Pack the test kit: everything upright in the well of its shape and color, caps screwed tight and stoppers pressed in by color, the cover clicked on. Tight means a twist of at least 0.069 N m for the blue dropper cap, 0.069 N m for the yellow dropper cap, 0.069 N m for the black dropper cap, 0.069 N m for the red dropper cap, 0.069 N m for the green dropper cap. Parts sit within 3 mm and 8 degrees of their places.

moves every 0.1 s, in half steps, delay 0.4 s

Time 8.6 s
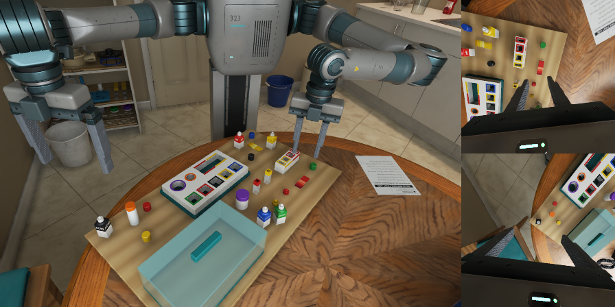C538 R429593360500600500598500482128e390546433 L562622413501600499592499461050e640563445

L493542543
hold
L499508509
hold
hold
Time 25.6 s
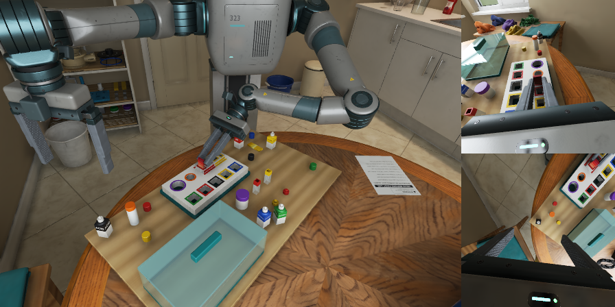C538 R429593360500600500598500482128e390546433 L486637417446553434423501564028e604596439

L520474531515500490500
L543470561533500474500
L565470593551500459500e484412463
L584472620564500448500e473406463
L596476639571500441500e467410465
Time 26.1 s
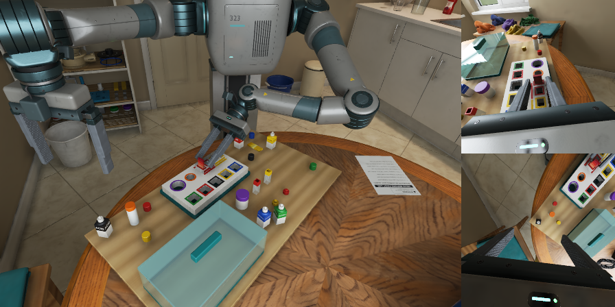C538 R429593360500600500598500482128e390546433 L487637417447554435423501564040e604596439

L603476651576502437500e463414469
L609478657581502432500
L600482644574502437500
L580494615560500449500
L553504578540500465500
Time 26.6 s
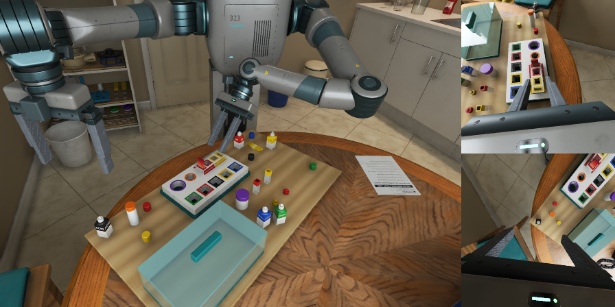C538 R429593360500600500598500482128e390546433 L498632433463581455422499563040e602581433

hold
hold
hold
hold
hold
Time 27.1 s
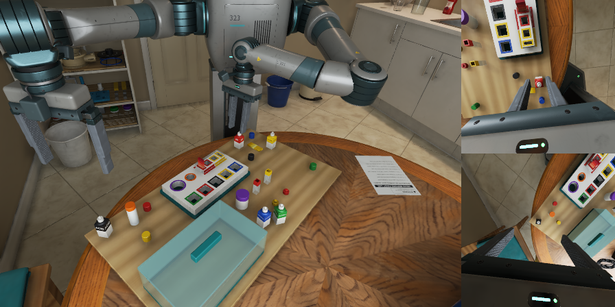C538 R429593360500600500598500482128e390546433 L514630457496600495423500563040e595571429

L503512503500502500500
L503528501500504500500
L503546501
L503558501
L501560502
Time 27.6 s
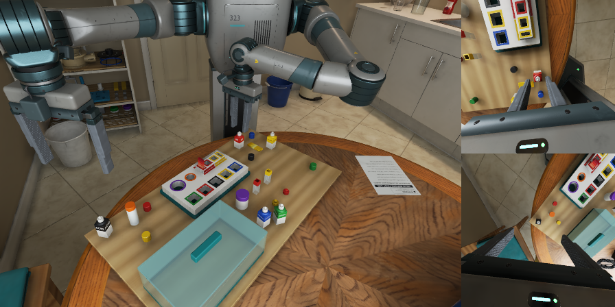C538 R429593360500600500598500482128e390546433 L516631459500600500423500563040e595572429

L501554502
L501536502
hold
hold
hold
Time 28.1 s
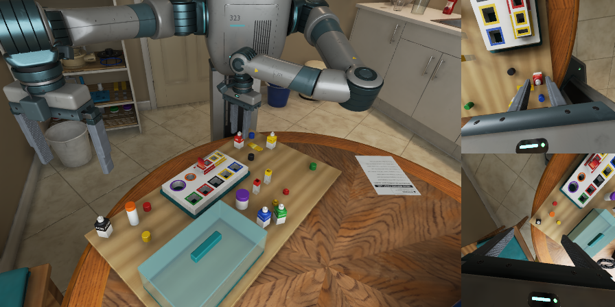C538 R429593360500600500598500482128e390546433 L516639459500600500424500565040e595577431

hold
L501498502500500500475
hold
hold
hold
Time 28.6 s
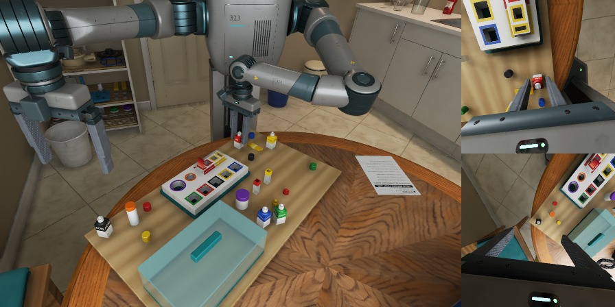C538 R429593360500600500598500482128e390546433 L516644459500600500424500565040e596580431

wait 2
L503480503
L502458499
L493426481e493454488
L484406457e488440485
L468418422
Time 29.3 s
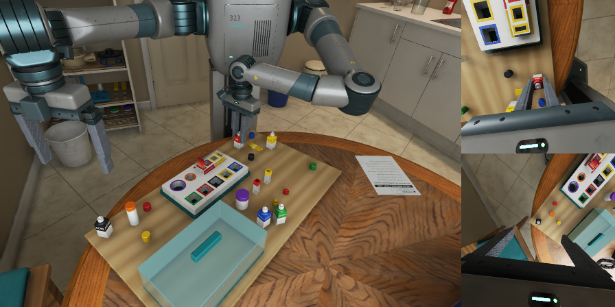C538 R429593360500600500598500482128e390546433 L516644459500600500424500565025e596580431

L456444391
L448474370
L444492359
L444502352498498501500
L443506351
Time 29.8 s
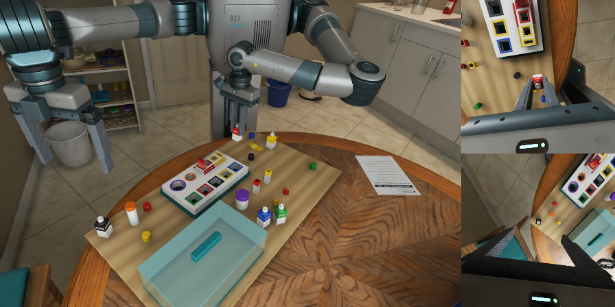C538 R429593360500600500598500482128e390546433 L513631452500600500424500565025e595572429

L441508351
L441508351
L444510352
L446512358
L456520384
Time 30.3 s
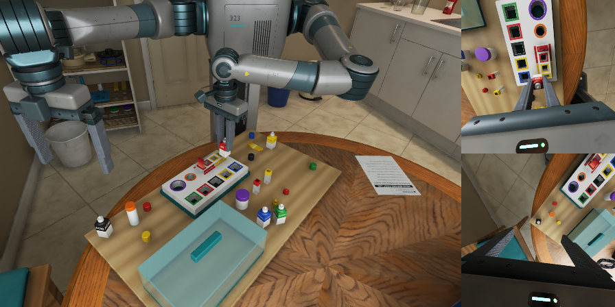C538 R429593360500600500598500482128e390546433 L503629425501600502423500564025e588567428

L468524416
L483520451
L493512477
hold
hold
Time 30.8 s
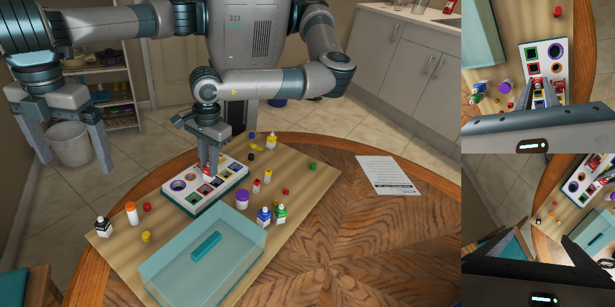C538 R429593360500600500598500482128e390546433 L492632399501600502423499564025e573565427

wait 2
L501500502
L501502502498502501500
L501508502
L501512502
L503518501
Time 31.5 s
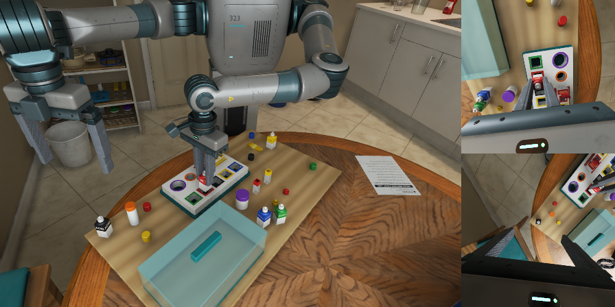C538 R429593360500600500598500482128e390546433 L491634394500600500423500564025e569566428

L503522501
L501524502
L501524502
L501522502
L501518504
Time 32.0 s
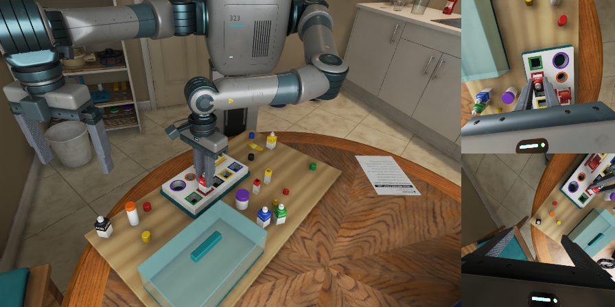C538 R429593360500600500598500482128e390546433 L490636394500600500424500565025e569567428

L501512504
hold
hold
L503500501500500500515
L503500501500500500511
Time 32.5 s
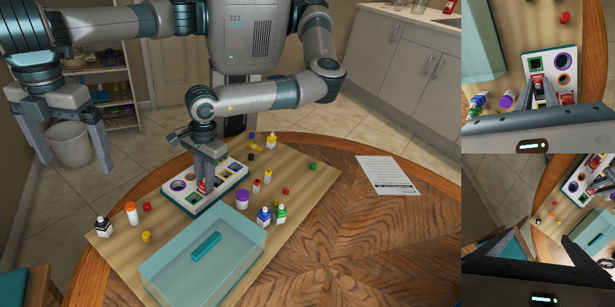C538 R429593360500600500598500482128e390546433 L490641394500600500424500565025e569570429

hold
hold
L501494504
L501478502
L504456505500496500500
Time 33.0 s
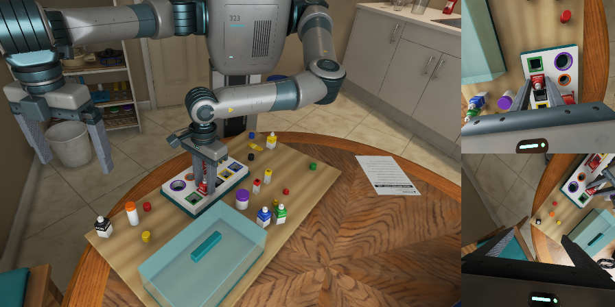C538 R429593360500600500598500482128e390546433 L491642394500600500424500565036e569571429

L512428521500482500500
L525412544500464500500e540458491
L546426576499444503500e572474492
L563454604495430504500e590492495
L575488623489422504500
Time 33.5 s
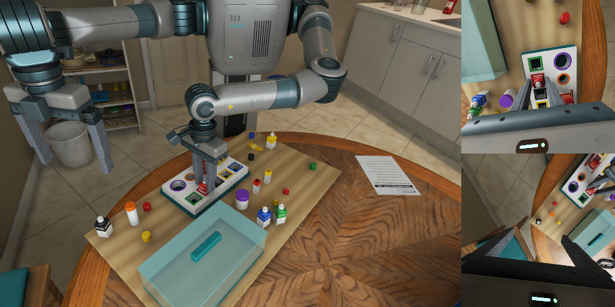C538 R429593360500600500598500482128e390546433 L491639394500600500423500564036e569570428

L578508631482420505500
L579518633476418505500
L577520635474418504500
L579522635472418500500e529504504
L578522637473418497500e497478497
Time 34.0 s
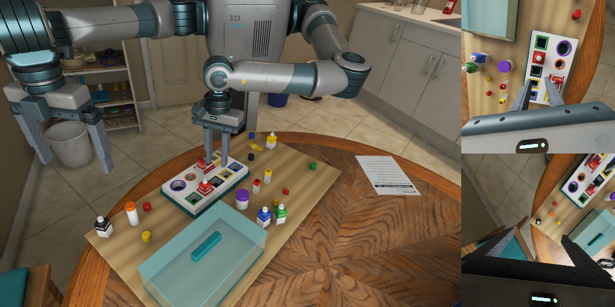C538 R429593360500600500598500482128e390546433 L500629409499600495405501531036e582566427

L579522635474418493500e469462491
L579524635475416490500e434452489
L580532632475416486500e404448490
L579540628476418483500e381442492
L564548600481434484500e388456498
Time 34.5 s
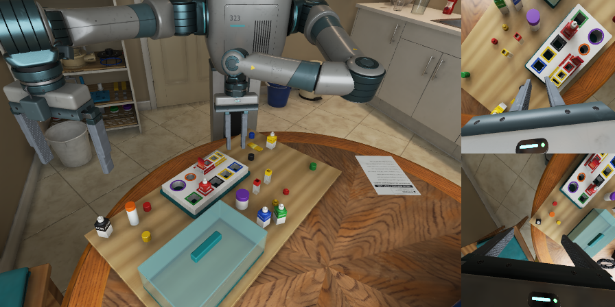C538 R429593360500600500598500482128e390546433 L514633434505597478402500478036e593569429

L545552568487454488500e409468503
L526542535493474492500e443478502
hold
hold
hold
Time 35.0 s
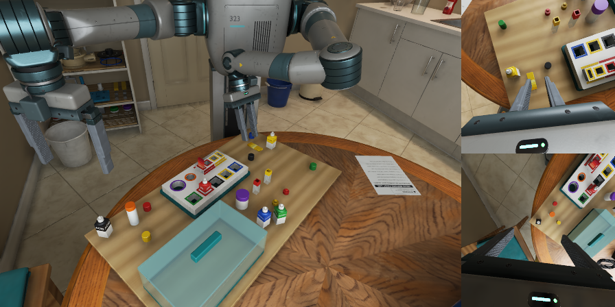C538 R428593360500600500598500482128e390546433 L527640457526592470425499434036e577559427

hold
hold
L501508504500498500500
L503518503
L503526503
L501528502500498500500
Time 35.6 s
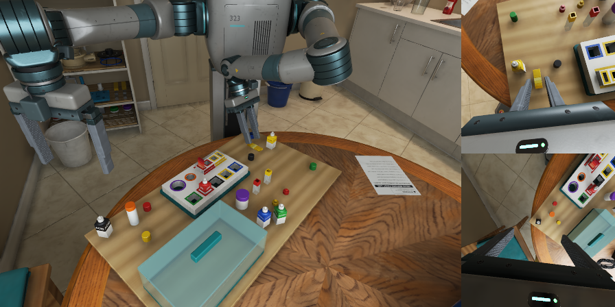C538 R429593360500600500598500482128e390546433 L529644459531591471431500428036e569557427

L501520502
hold
hold
hold
L501500502500500500475
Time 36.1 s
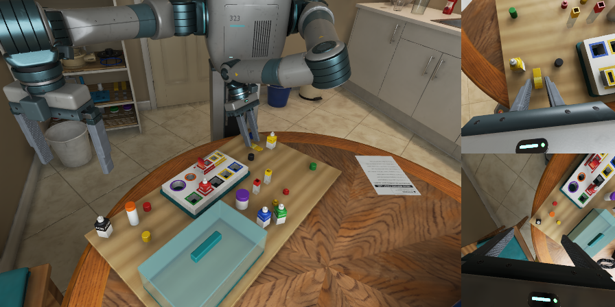C538 R429593360500600500598500482128e390546433 L530648460531591471432500427036e569559427

hold
hold
hold
hold
hold
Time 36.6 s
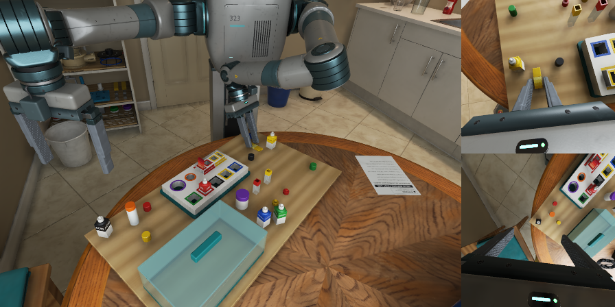C538 R429593360500600500598500482128e390546433 L530649460531591471432500427021e569560427

L501482502501496502500
L497466497504488505500
L484450487509464512500
L470446473512440521500
L459448464517422532500
L452454458519418544500
L455462460520424559500
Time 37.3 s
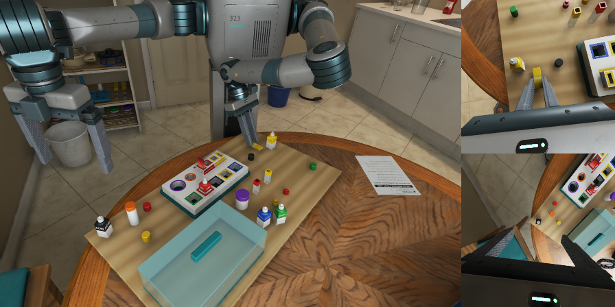C538 R429593360500600500598500482128e390546433 L529646459531591473434500425021e570559427

L457468461518430570500
L460472462511434579500
L460472462504436582500
L458472463498436584500
L459474464491438583500
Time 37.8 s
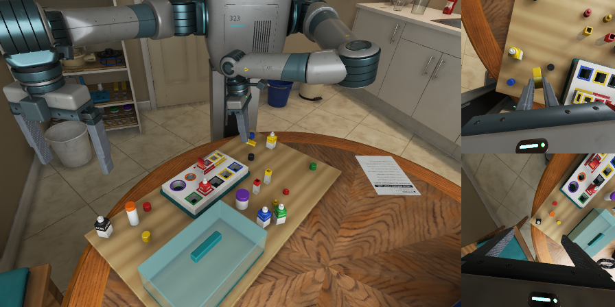C538 R429593360500600500598500482128e390546433 L521638452515599496476500403021e587558427

L459474464483438584500
L459474464476438582500
L457474465469436576500
L454474464467434570500
L453474462462432564500
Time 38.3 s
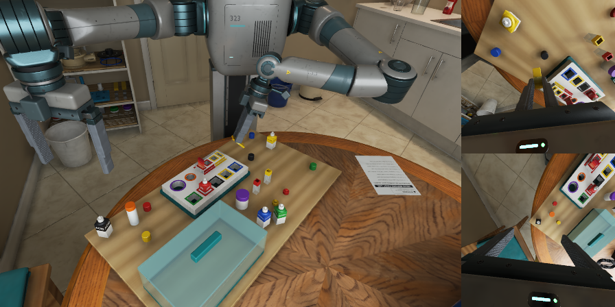C538 R429593360500600500598500482128e390546433 L513633445464593493519500402021e618572436

L453474462459432556500
L462480467462440547500
L470492477469452536500
L482500487478468521500
hold
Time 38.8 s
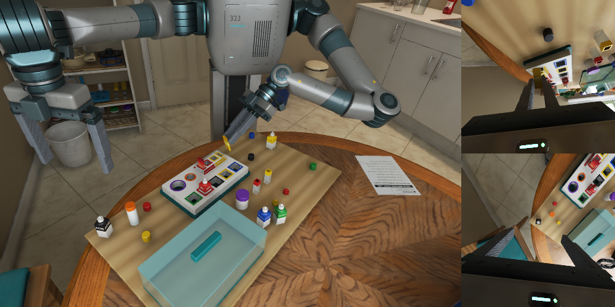C538 R429593360500600500598500482128e390546433 L504629437437564456558500418021e629603453

L497500499493492505500
hold
hold
hold
L501500504
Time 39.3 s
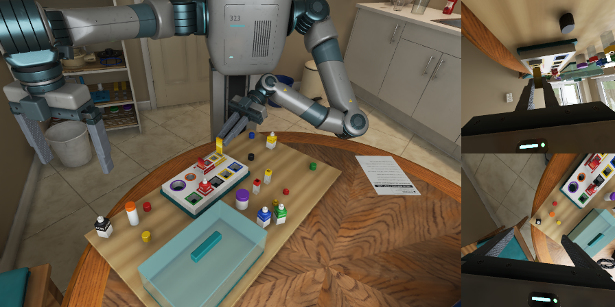C538 R429593360500600500598500482128e390546433 L500628433442543431577500436021e618628469

L503502503501500497500
L503508503
L503510501
L501514502
L501514502
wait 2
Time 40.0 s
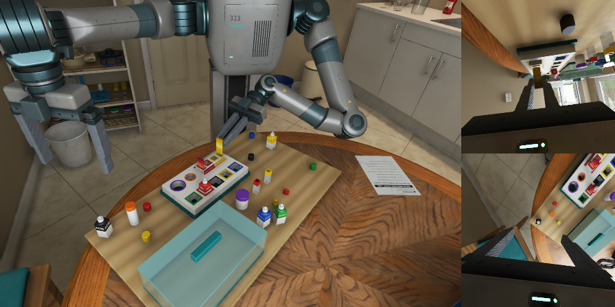C538 R429593360500600500598500482128e390546433 L500629433443543430577500436021e617629470

L501502502
hold
hold
hold
L503506501
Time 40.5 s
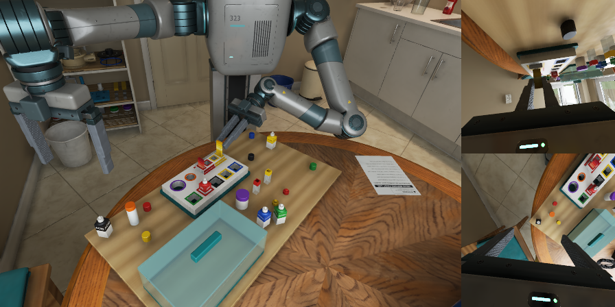C538 R429593360500600500598500482128e390546433 L500631433443544430577499436021e618630471

L503514501
L503522503e512500508
L501524504
L501522504
L501518502
L501512502
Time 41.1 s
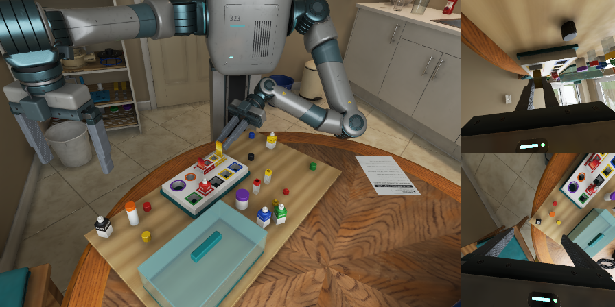C538 R429593360500600500598500482128e390546433 L500632433443544430577499436021e618630472

hold
hold
hold
L501500502500500500514
L503500501500500500511
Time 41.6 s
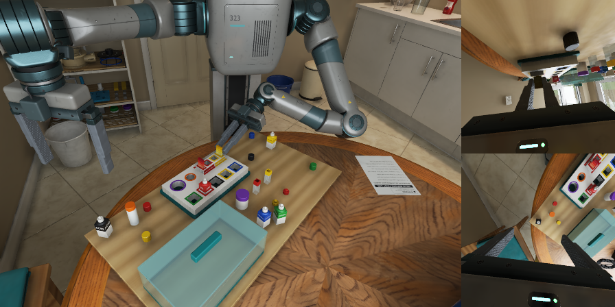C538 R429593360500600500598500482128e390546433 L500637433443544430577499436021e619631474

hold
hold
L501494502
L501478502
L501454502502500499500
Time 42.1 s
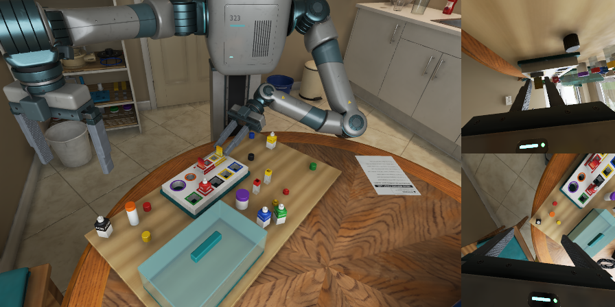C538 R429593360500600500598500482128e390546433 L500637433443544430577499436032e619631474

L504420499507500497500e476460438
L513398495514500491503e464434407
L536410482528500479500
L563440468540500465494
L586478456553500454500
